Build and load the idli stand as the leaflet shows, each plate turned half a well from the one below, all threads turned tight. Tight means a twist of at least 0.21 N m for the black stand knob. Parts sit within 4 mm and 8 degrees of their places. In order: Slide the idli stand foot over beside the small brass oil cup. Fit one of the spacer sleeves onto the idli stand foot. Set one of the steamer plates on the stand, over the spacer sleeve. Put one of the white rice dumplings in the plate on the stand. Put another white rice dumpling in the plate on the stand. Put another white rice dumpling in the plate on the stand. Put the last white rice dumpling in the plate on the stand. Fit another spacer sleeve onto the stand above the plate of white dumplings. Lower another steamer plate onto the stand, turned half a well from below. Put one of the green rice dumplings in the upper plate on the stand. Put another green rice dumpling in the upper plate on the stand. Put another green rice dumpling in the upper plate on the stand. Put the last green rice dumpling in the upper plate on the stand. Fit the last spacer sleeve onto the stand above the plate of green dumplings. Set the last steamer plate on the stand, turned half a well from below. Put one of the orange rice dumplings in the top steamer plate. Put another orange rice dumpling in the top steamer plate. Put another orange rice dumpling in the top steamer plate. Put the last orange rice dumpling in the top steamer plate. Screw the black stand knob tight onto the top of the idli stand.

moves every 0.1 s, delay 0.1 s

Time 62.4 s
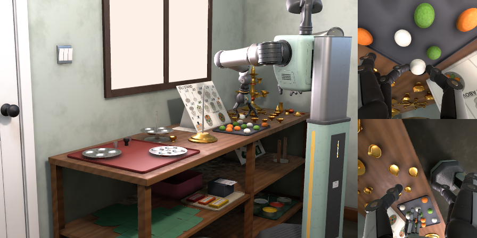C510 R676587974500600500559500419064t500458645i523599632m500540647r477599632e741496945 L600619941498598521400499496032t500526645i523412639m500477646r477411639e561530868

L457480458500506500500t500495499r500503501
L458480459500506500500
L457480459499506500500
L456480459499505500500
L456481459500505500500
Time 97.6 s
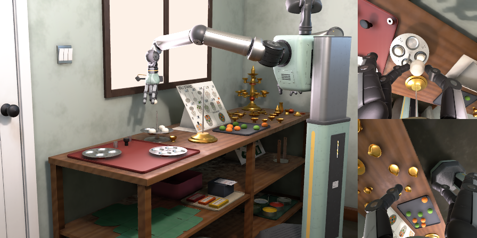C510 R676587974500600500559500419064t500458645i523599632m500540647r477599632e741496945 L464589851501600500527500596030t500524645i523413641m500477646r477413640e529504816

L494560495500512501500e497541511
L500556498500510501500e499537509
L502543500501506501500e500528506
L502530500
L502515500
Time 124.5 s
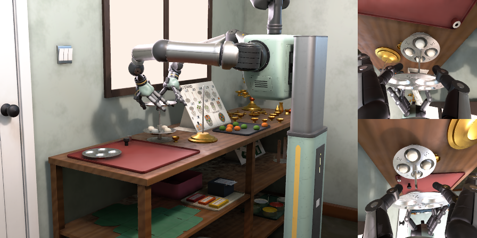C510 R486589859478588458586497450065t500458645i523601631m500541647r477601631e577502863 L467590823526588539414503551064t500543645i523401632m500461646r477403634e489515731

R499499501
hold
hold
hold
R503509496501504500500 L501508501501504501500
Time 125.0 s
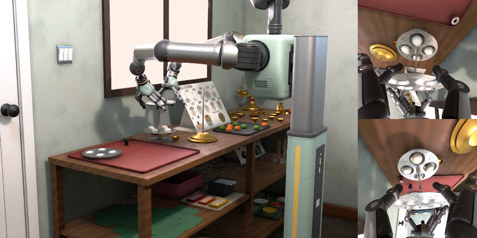C510 R485589862479588458587498452065t500458645i523601631m500541647r477601631e575503861 L467590826524588540413502548064t500543645i523401632m500461646r477403634e489516734

R506517495501507501500 L499517502501507501500
R506519495501507501500e507514511 L500520502501507501500
R505517496501505501500 L501516502501505501500
R503514496 L502513500500503501500
R501511496 L502511498
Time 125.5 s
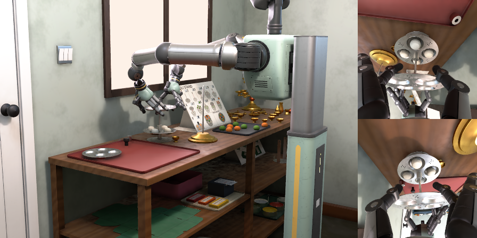C510 R487596862474588461583500445065t500458645i523601631m500541647r477601631e580507866 L466598828527588539417501555064t500543645i523401632m500461646r477403634e491519739

R500510496 L502510498
R501509497 L501510498t500500499i500496496m500498500r500495495
R501506499 L501506498
Rt500499500i500502498m500501500r500502498
R502500499 Li500498498
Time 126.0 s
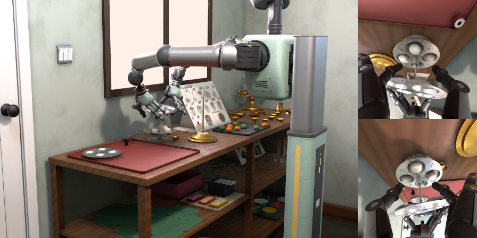C510 R487601861474588461583500444063t500458645i523601631m500539647r477601631e579510866 L466603828527588539417501556064t500542645i523401632m500460646r477403634e492521740

hold
hold
Ri500503497
Rr500503497 Li500497498
R501499499 Li500495496
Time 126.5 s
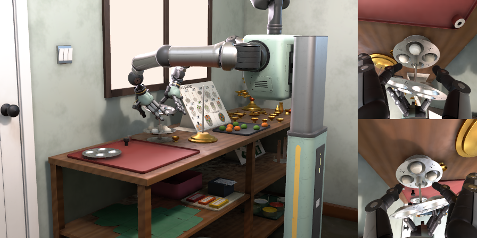C510 R487601861474588461583500444065t500458645i523601631m500540647r477601631e579510866 L466603827527588539417500556065t500542644i523402633m500459646r477402634e492521740

R501499498 L502500498i500496496
L502500497i500497497
R501499498
Li500497498
hold
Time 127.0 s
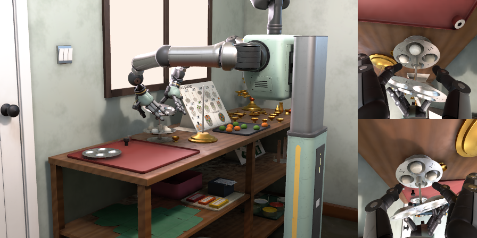C510 R487601861474588461583500444065t500458645i523601631m500540647r477601631e579510866 L466603827527588539417500556065t500542644i523401632m500459646r477402634e491521739

Li500497497
Lt500500501
Li500499499
Lt500499501
hold
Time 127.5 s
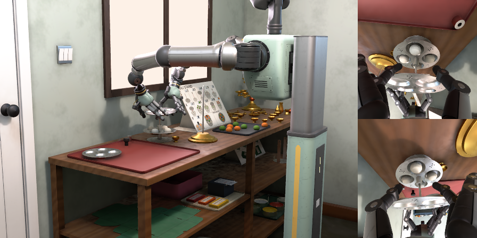C510 R487601861474588461583500444065t500458645i523601631m500541647r477601631e579510866 L466603827527588539417501556066t500543645i523397629m500459646r477402634e491521739

hold
R501507499 L502507499
R502519499500501500500 L502518499500501500500
R502529499 L502528499t500498500
R502531499 L500531500500501501500t500499499
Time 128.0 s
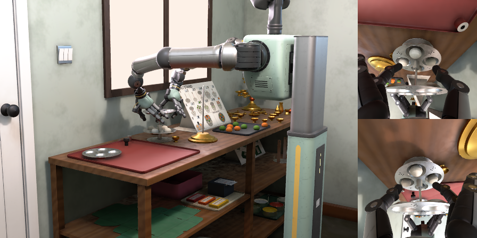C510 R487607861474588462582500443065t500458645i523601631m500541647r477601631e578512866 L466608827528588538418501557065t500542645i523397629m500459646r477402634e492524741

R502526499500501500500 L501528500
R502519498 L502519499
R501509498 L502509498t500501500
R501502498 L502502498
hold
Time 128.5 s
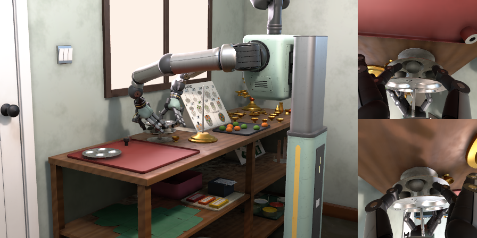C510 R487618861473588462582500443065t500458645i523601631m500541647r477601631e576521865 L465619827527588538418500557065t500542645i523397629m500459646r477402634e494531744

hold
hold
R503500502t500498500m500502500 L500499496t500502500m500498500
R505500504 L498500493
R507498507 L497499490
R507496508 L496496489
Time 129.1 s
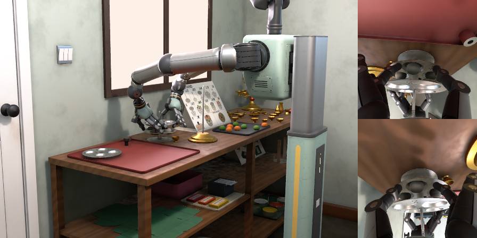C510 R488618862473588462582500443068t500457645i523601631m500542647r477601631e577521865 L465620826527588538418500557068t500543645i523397629m500458646r477402634e494531744

R507491509 L495491489
R507485508 L496485489
R507476503 L498477490
R508468497 L500469492500499500500
R511463493501500499500 L505460492498496501500
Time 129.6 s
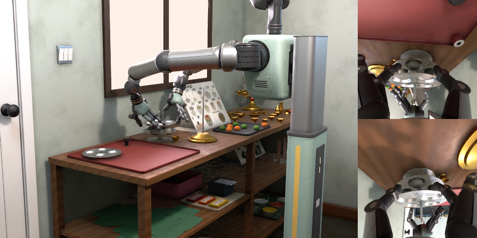C510 R491610866473588462582500443069t500456645i523601631m500543647r477601631e581516868 L462612821527588538418500557068t500544645i523397629m500458646r477402634e491527738

R512463496503500498500 L510452492496493502500
R501463514505499496500 L513446493496492503500
R491465533506499495500 L514444494495492502500
R504471537506499495500e483493484 L514446495495491502500
R529479533507500496500e509492505 L514450497495492502500e504466497
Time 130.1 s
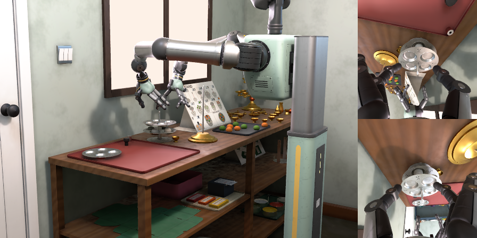C510 R493590875480593469582499443069t500456645i523601631m500543647r477601631e580502865 L467583818517592535410500544069t500544645i523397629m500458646r477402634e487510726

R551488524507500496500e531487522 L513459497496494502500e507465501
R561494514507500495500e541486526 L512469498497496501500e507473504
R563498509507500495500e545492525 L507483498e504487505
R560499508506499495500e544495521 L502495499499499500500e502497506
R559500508506499495500e542493516 Le501501505
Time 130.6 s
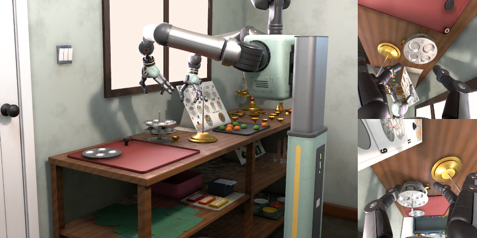C510 R521587884486597481582501443069t500456645i523601631m500543647r477601631e599497877 L471569817513594532407500537069t500544645i523397629m500458646r477402634e489499724

R559499508507499495500 L499501499
R561499508507500494500
R561498508507500494500
R559499508506500495500
R557499507506499495500
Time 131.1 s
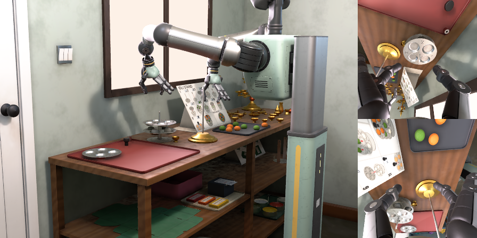C510 R553587889495600493583500444069t500456645i523601631m500543647r477601631e624493884 L471570817513594532407500537069t500544645i523397629m500458646r477402634e489499725

R546499506505499496500
R532499504504500497500
R517499501
hold
hold
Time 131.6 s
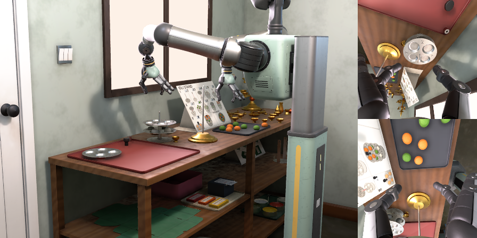C510 R571587892500600500583500444069t500456645i523601631m500543647r477601631e642495886 L471570817513594532407500537069t500544645i523397629m500458646r477402634e490499725

hold
hold
hold
B500498498
B502490494
B503480488
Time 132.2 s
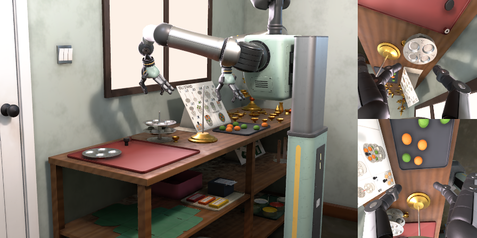C510 R572587892500600500583500444069t500456645i523601631m500543647r477601631e642495886 L471570818513594532407500537069t500544645i523397629m500458646r477402634e490499725

L502499502500500500500 B505469482
B506459476
B508451471
L503499501 B508444467
B508440464
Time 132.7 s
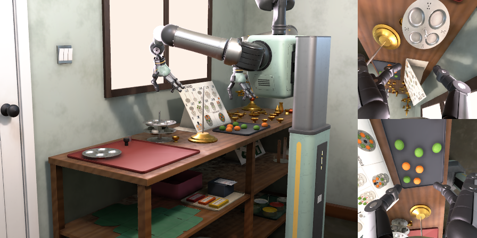C510 R594587915500600500578500437069t500456645i523601631m500543647r477601631e660495900 L487570849516594531411500545069t500544645i523397629m500458646r477402634e496499751

B508438463
B509435461
B509436462
B509440464
B508443466
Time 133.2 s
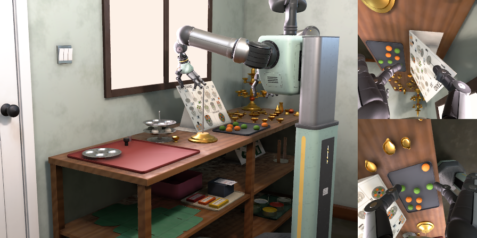C510 R635587947500600499568500427069t500456645i523601631m500543647r477601631e698495923 L520570897520594528418500557069t500544645i523397629m500458646r477402634e515499798

B507449469
B506457474
B505465479
B504475485
B502486491
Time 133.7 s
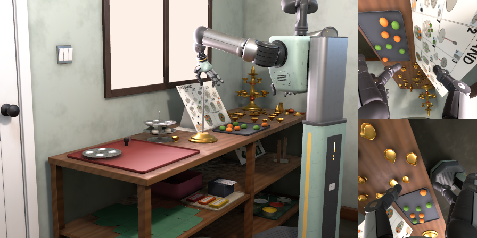C510 R666587966500600499561500420069t500456645i523601631m500543647r477601631e728495936 L547570928522594526424500565069t500544645i523397629m500458646r477402634e533499832

hold
hold
hold
hold
hold
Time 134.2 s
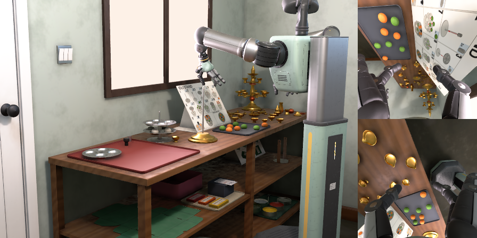C510 R668587967500600500560500420069t500456645i523601631m500543647r477601631e733495938 L548570929523594526425500566069t500544645i523397629m500458646r477402634e536499836

hold
hold
hold
hold
L509512500499497501500t500497500m500503500
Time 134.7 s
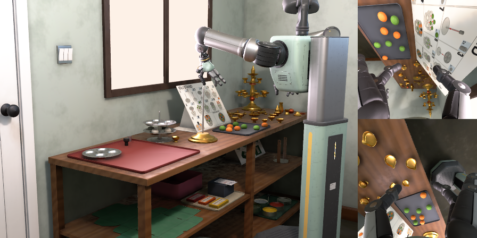C510 R669587967500600500560500420069t500456645i523601631m500543647r477601631e733495938 L549570930523594526425500566069t500544645i523397629m500458646r477402634e536499837

L520526504497494502500t500495500m500506500
L529538506496492503500m500505500
L533544508495490504500t500495500m500505500
L535548508495489504500t500495500m500505500
L536549507495488503500t500495500m500505500
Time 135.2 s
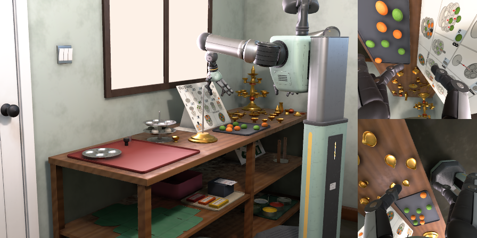C510 R669587967500600500560500420069t500456645i523601631m500543647r477601631e733495938 L562588934515597522416500555058t500539645i523397629m500463646r477402634e539506844

L535549507494488503500t500499500m500501500
L536549507494489503500t500494499i500502502m500509498r500496497
L536548508494489503500t500499500i500499500m500501500r500495496
L532546507495489502500t500496500i500501500m500505500
L523540504496492502500t500500501i500500499m500498501
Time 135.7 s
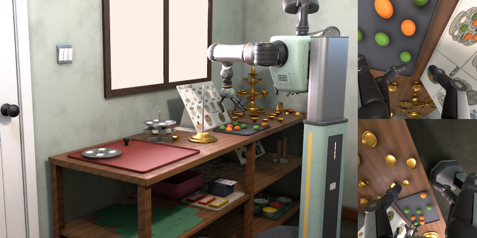C510 R669587967500600500560500420069t500456645i523601631m500543647r477601631e733495938 L581615938505599513407501536047t500534644i523397629m500470646r477399631e554521860

L512529502498496501500i500499499
L505514500
L501504498
Lm500499500
hold
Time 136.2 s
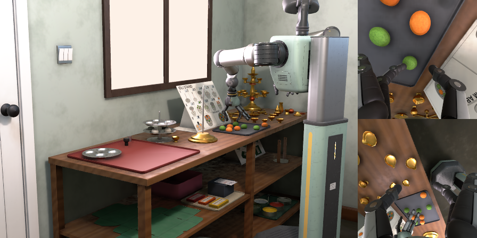C510 R669587967500600500560500420069t500456645i523601631m500543647r477601631e733495938 L586625939504599510405500530048t500534645i523399630m500469647r477399630e563529866

hold
hold
hold
hold
L499499499
hold
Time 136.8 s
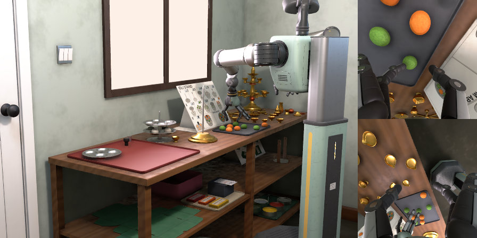C510 R669587967500600500560500420069t500456645i523601631m500543647r477601631e733495938 L586625940504599510405500531049t500534645i523399630m500468647r477399630e563529865

hold
hold
L510499498
L518499498
L513499498
L504499498
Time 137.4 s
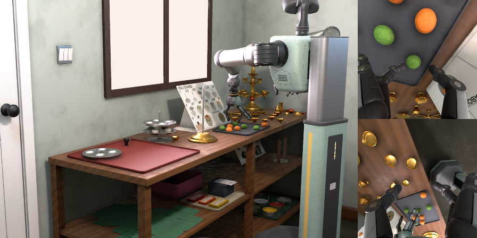C510 R669587967500600500560500420069t500456645i523601631m500543647r477601631e733495938 L589625940504599510405501531049t500534645i523399630m500468647r477399630e564529866

hold
hold
hold
hold
L502509498t500497499i500499499m500502500e506503503
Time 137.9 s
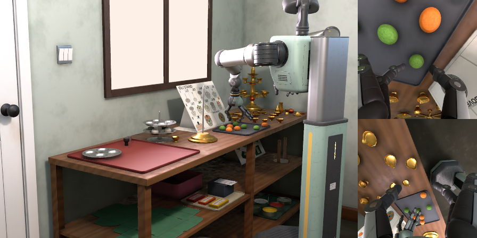C510 R669587967500600500560500420069t500456645i523601631m500543647r477601631e733495938 L590625940504599510405500531049t500534645i523399630m500468647r477399630e565529866

L502518499t500494499m500505500
L501516499t500494500
L501509499t500495500m500505500
L500503499t500495500m500505500
Lt500495500m500505500
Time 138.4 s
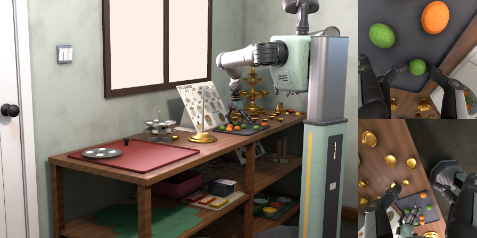C510 R669587967500600500560500420069t500456645i523601631m500543647r477601631e733495938 L591632940504599510405500531037t500528645i523399631m500474646r477399630e567532867

Lt500498500m500500501
Lt500498499i500499499m500505498
L500499498t500497499i500502502m500507498r500503502
Lt500495499i500504503m500509498r500505504
L500497498i500504504m500507499r500505504
L499494498i500504503r500502502
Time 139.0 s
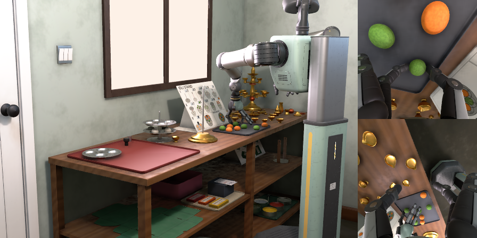C510 R669587967500600500560500420069t500456645i523601631m500543647r477601631e733495938 L591632940504599510405500531033t500527645i523402633m500476646r477403634e567532867

L496483495500499500500i500504503
L492473490i500502502m500506498r500499499
L479471478500497500500
L466476466500495500500r500501501
L458481459500495500500r500503502
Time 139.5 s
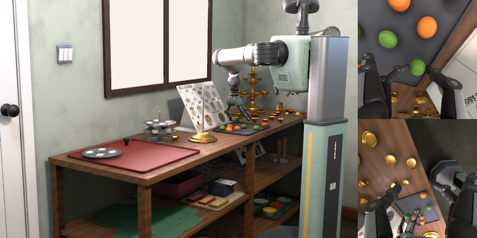C510 R669587967500600500560500420069t500456645i523601631m500543647r477601631e733495938 L587623935503599510404500528032t500526645i523407637m500477646r477406636e558527863

L457483457500495500500
Re496500501 L458485458499494500500i500501501r500501500e464488461
L459485459499494500500r500501501
L458484459500494500500r500503501e471481458
L458484458500495500500e474480456
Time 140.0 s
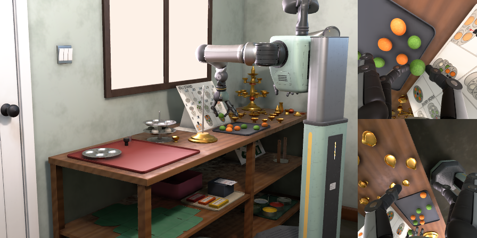C510 R669587967500600499560500420069t500456645i523601631m500543647r477601631e733495938 L564614914502599511402500518031t500525645i523406637m500477646r477408638e536521841

L457484457500495500500t500496499m500506499r500501500e478483455
L457485457499494500500i500499499r500502501e480491453
L457483459499494500500e484491454
L458484459499495500500e489485457
L458485458500495500500e492485456
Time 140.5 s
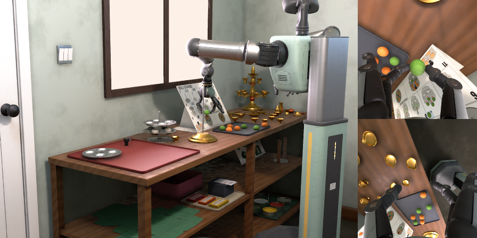C510 R669587967500600500560500420069t500456645i523601631m500543647r477601631e733495938 L541605891501599511400500507031t500525645i523408638m500477646r477413640e524513815

L458484458500494500500
L459485457499494500500
L458486458500494500500
L458489457500494500500
L460493457500494500500
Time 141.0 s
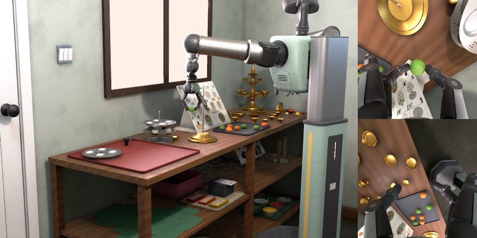C510 R669587967500600500560500420069t500456645i523601631m500543647r477601631e733495938 L518598869500599511400500497030t500525645i523409639m500477646r477413640e520509790

L461498455499494501500e503504467
L461501454499495501500e505502468
L461505453500495500500
L463508453500494500500
L466511456500494501500
